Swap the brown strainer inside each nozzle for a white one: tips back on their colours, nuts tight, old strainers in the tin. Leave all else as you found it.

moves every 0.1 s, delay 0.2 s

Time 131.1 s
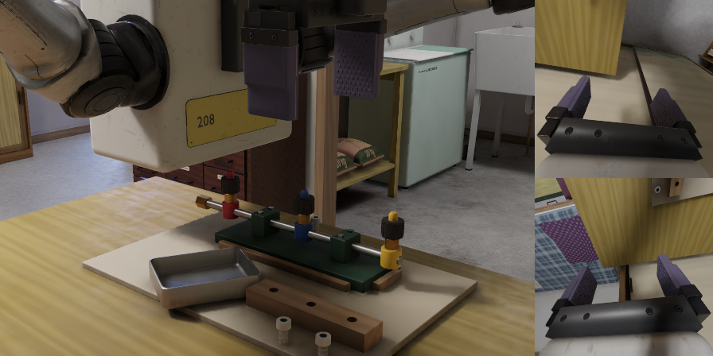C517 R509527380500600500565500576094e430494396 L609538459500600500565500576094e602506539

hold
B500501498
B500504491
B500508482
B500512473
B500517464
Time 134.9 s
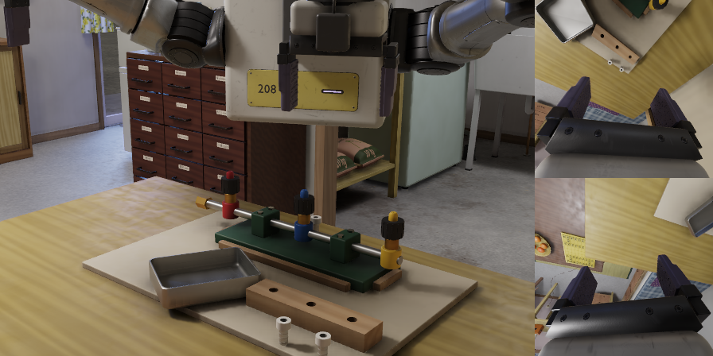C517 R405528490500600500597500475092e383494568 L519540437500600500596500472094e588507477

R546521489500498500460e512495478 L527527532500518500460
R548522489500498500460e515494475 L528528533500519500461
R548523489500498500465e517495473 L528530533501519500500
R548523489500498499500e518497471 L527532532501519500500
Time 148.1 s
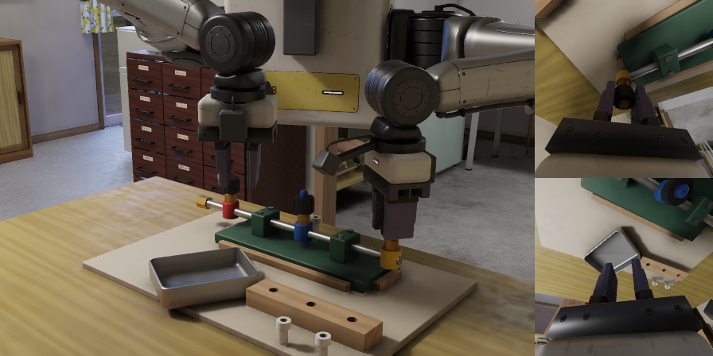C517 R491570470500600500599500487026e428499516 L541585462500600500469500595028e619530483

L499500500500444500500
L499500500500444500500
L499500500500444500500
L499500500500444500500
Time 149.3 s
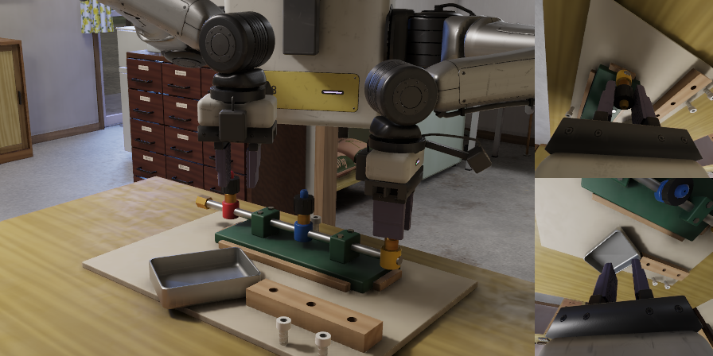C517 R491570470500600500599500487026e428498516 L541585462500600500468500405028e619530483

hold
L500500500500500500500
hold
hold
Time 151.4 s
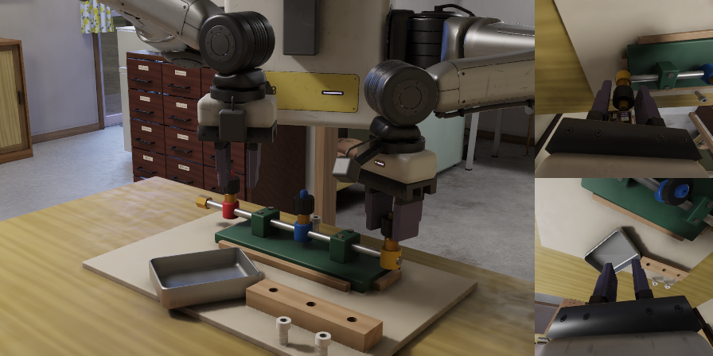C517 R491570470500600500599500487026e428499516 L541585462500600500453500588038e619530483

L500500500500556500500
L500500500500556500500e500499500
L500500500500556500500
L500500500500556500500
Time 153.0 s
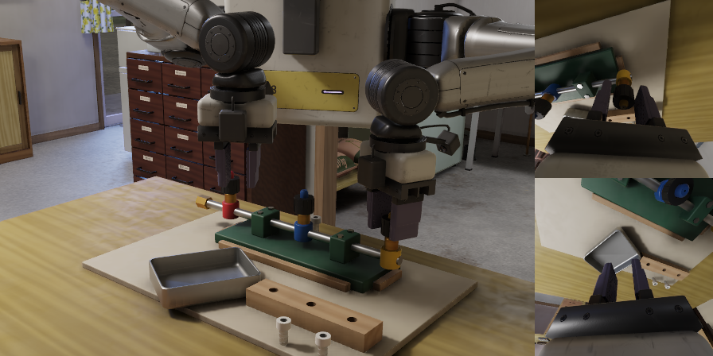C517 R491570470500600500599500487026e428498516 L541585462500600500541500409038e620530483

hold
hold
hold
hold
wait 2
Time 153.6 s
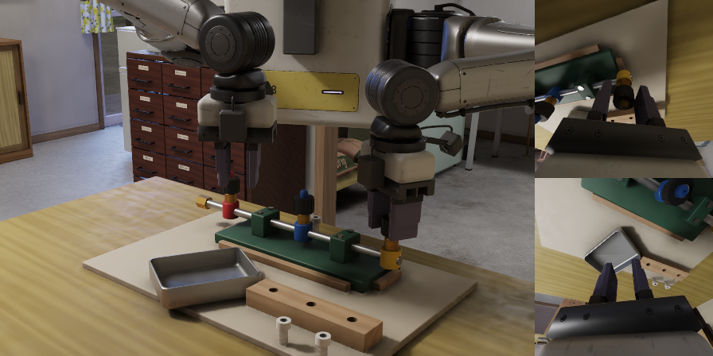C517 R491570470500600500599500487026e428498516 L541585462500600500540500408038e620530483

hold
hold
hold
L500500500500477500500
L500500500500454500500
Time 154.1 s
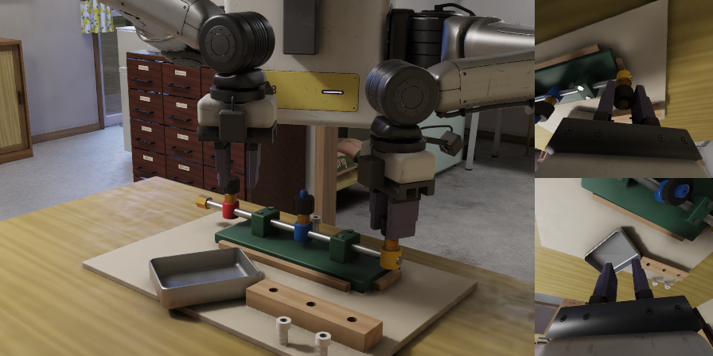C517 R491570470500600500599500487026e428498516 L541585462500600500540500408028e620530483

L500500500500446500500
L500500500500446500500e500498500
L500500500500445500500
L500500500500445500500
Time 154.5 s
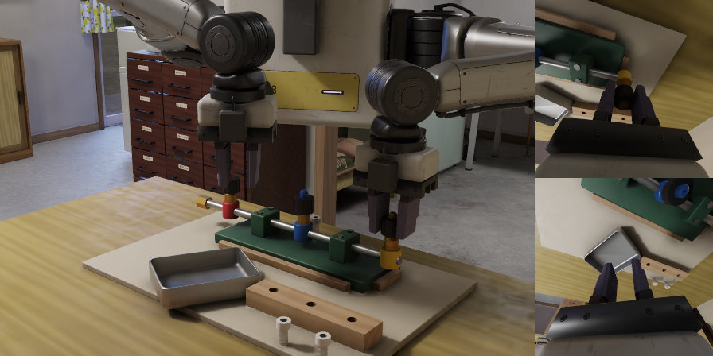C517 R491570470500600500599500487026e428498516 L541585462500600500586500450028e620531483

L500500500500445500500
L500500500500445500500e500499500
L500501500500445500500
L500501500500445500500
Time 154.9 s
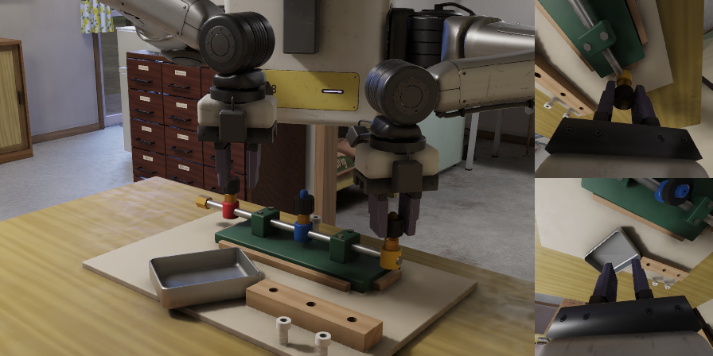C517 R491570470500600500599500487026e428498516 L541585462500600500596500529028e620531483

L500501500500445500500e500498500
L500501500500445500500
L500501500500444500500
L500501500500445500500
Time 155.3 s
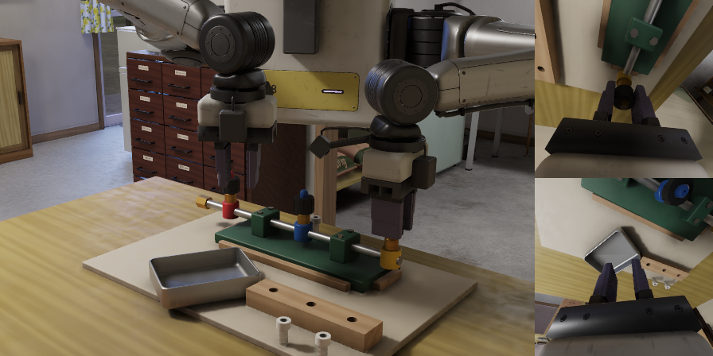C517 R491570470500600500599500487026e428498516 L541584462500600500544500590028e620530483

L500501500500445500500e500498500
L500501500500445500500
L500501500500445500500
L500501500500445500500
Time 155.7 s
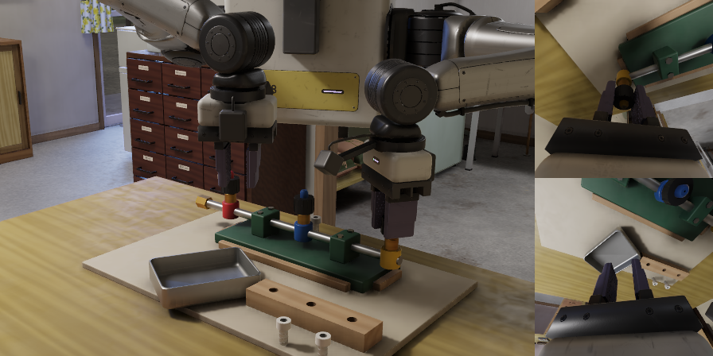C517 R491570470500600500599500487026e428498516 L541584462500600500464500593028e619530483

L500501500500445500500e500499500
L500502500500445500500
L500502500500445500500
L500502500500445500500e500499500
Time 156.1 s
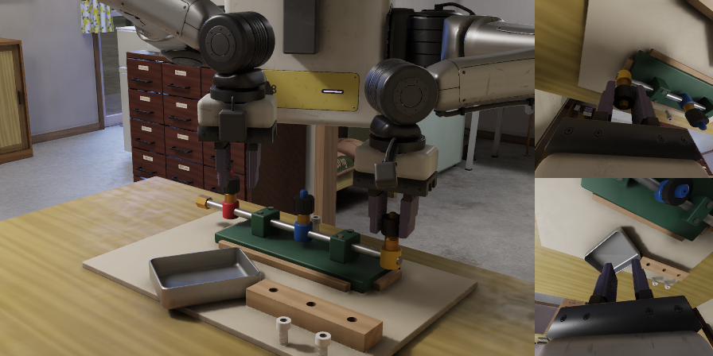C517 R491570470500600500599500487026e428498516 L541584462500600500407500538028e619530483

L500502500500445500500
L500502500500445500500
L500502500500445500500
L500502500500445500500e500499500
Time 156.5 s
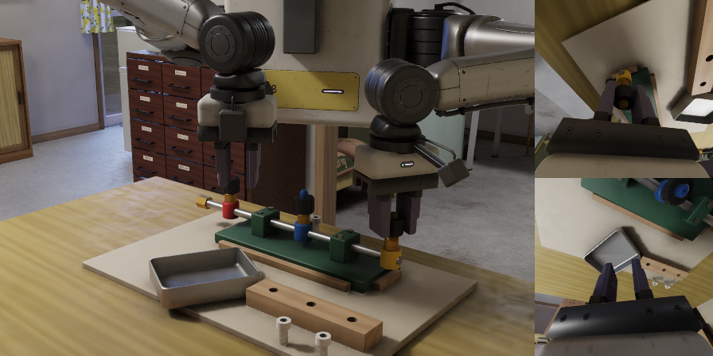C517 R491570470500600500599500487026e428498516 L541584462500600500409500458028e619529483

L500502500500445500500
L500502500500449500500
L500502500500467500500
hold
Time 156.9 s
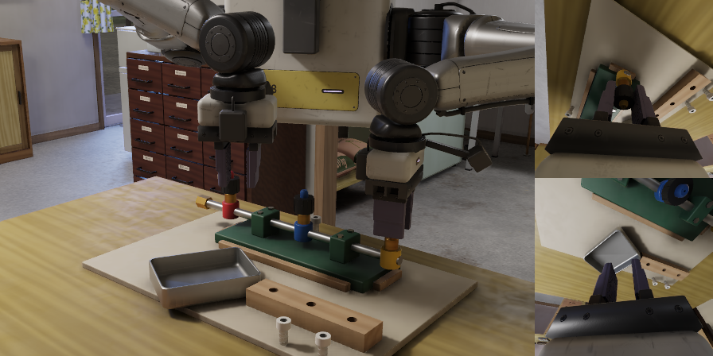C517 R491570470500600500599500487026e428498516 L541584462500600500468500405028e619529483

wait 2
L500500500
L500498500
L500497500
hold
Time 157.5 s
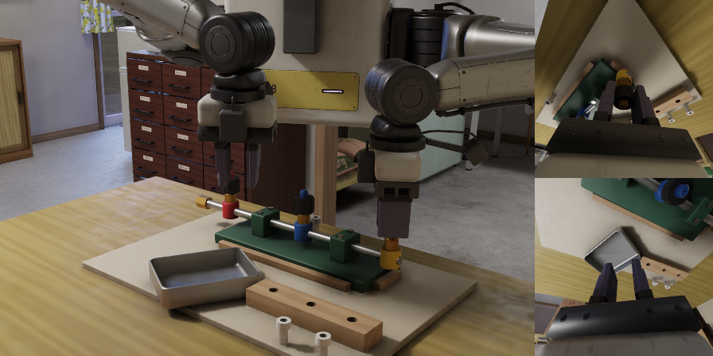C517 R491570470500600500599500487026e428498516 L541584462500600500487500401028e619529483

hold
hold
L500495500
R501500500 L500489500
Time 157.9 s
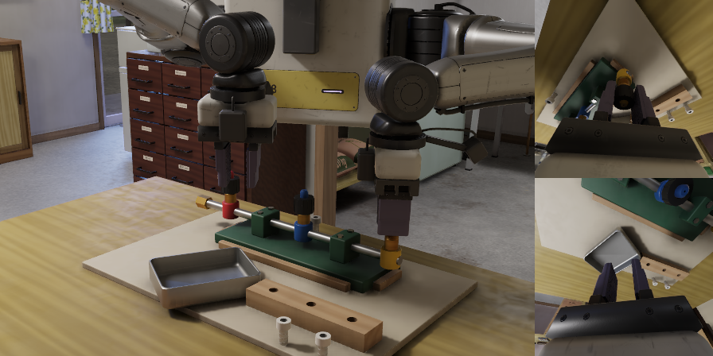C517 R491570470500600500599500487026e428498516 L541584462500600500487500401028e619529483

R508500499 L500482500
R517500498 L501479499
R531500495 L506481492500503500500
R543500493 L512486484500507500500
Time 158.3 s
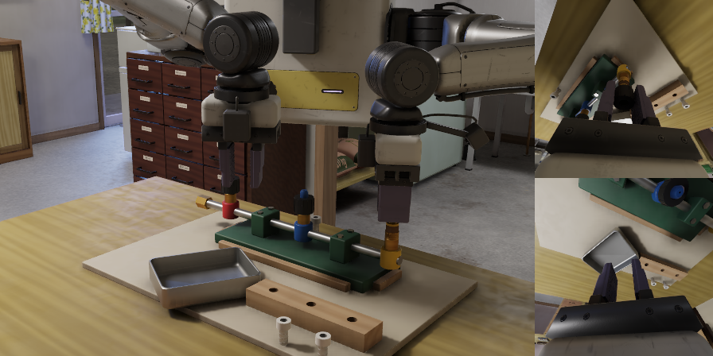C517 R493570470500600500599500487026e429498515 L541578462500600500487500401028e620527483

R552500493e545504486 L520499473500510500500e508499506
R555500493e550505488 L526513466500511500500e510505505
R555500492e550508490 L528523464500512500500e509511504
R555501492e550511492 L527529465499512500500e506514503
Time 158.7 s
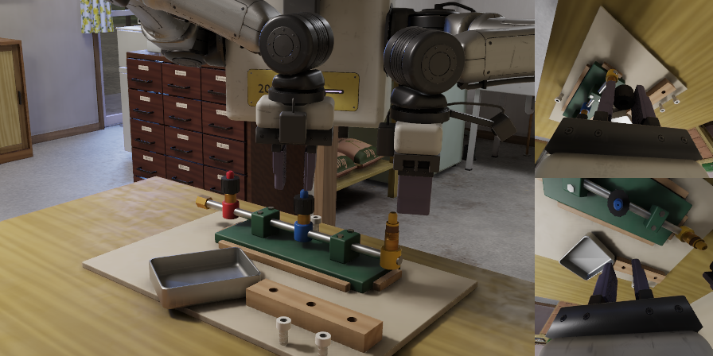C517 R512570467499600500599501487026e444500510 L547575454500600501476501403028e622525485

R551503493e549512495 L525534468499513500500
R545506494e544514497 L521539473499513500500
R529509496e529513498 L514543481499512500500
R514511498e514509499 L508542488499510500500
